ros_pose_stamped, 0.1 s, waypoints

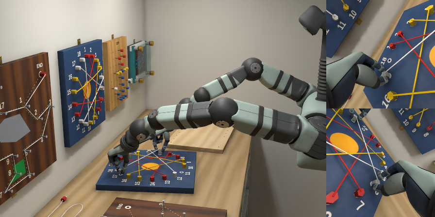R 647 39 862, 4 7 -100, 94 34 6, 2, tips 12 29 104, 13 49 105, 6 38 53, -9 37 47. L 712 266 861, 3 -6 -100, -98 17 -3, 2, tips 11 -27 104, 15 -47 106, 6 -38 53, -8 -36 47. Base. Camera 79 1533 1482, 33 -90 -27, -94 -34 -1
right_pose: {position: {x: 0.6470, y: 0.0388, z: 0.8618}, orientation: {x: -0.573, y: -0.818, z: -0.039, w: 0.004}}
right_gripper: {position: 0.0017}
right_thumb: {thumb_x: 0.0122, thumb_y: 0.0290, thumb_z: 0.1043}
right_index: {index_x: 0.0135, index_y: 0.0488, index_z: 0.1053}
right_middle: {middle_x: 0.0058, middle_y: 0.0378, middle_z: 0.0526}
right_ring: {ring_x: -0.0091, ring_y: 0.0365, ring_z: 0.0467}
left_pose: {position: {x: 0.7119, y: 0.2662, z: 0.8613}, orientation: {x: 0.643, y: -0.765, z: 0.030, w: 0.009}}
left_gripper: {position: 0.0022}
left_thumb: {thumb_x: 0.0106, thumb_y: -0.0275, thumb_z: 0.1041}
left_index: {index_x: 0.0153, index_y: -0.0466, index_z: 0.1059}
left_middle: {middle_x: 0.0057, middle_y: -0.0379, middle_z: 0.0529}
left_ring: {ring_x: -0.0082, ring_y: -0.0364, ring_z: 0.0470}
base: {forward: 0.0000, left: 0.0000, turn_left: 0.000}

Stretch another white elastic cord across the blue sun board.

right_pose: {position: {x: 0.6478, y: 0.0373, z: 0.8558}, orientation: {x: -0.477, y: -0.878, z: -0.037, w: 0.009}}
right_gripper: {position: 0.0000}
right_thumb: {thumb_x: 0.0140, thumb_y: 0.0455, thumb_z: 0.0984}
right_index: {index_x: 0.0163, index_y: 0.0327, index_z: 0.0982}
right_middle: {middle_x: 0.0057, middle_y: 0.0378, middle_z: 0.0525}
right_ring: {ring_x: -0.0091, ring_y: 0.0366, ring_z: 0.0468}
left_pose: {position: {x: 0.7119, y: 0.2659, z: 0.8578}, orientation: {x: 0.552, y: -0.833, z: 0.028, w: 0.012}}
left_gripper: {position: 0.0000}
left_thumb: {thumb_x: 0.0141, thumb_y: -0.0444, thumb_z: 0.0981}
left_index: {index_x: 0.0172, index_y: -0.0291, index_z: 0.0978}
left_middle: {middle_x: 0.0057, middle_y: -0.0379, middle_z: 0.0528}
left_ring: {ring_x: -0.0082, ring_y: -0.0365, ring_z: 0.0470}
base: {forward: 0.0000, left: -0.0003, turn_left: 0.000}
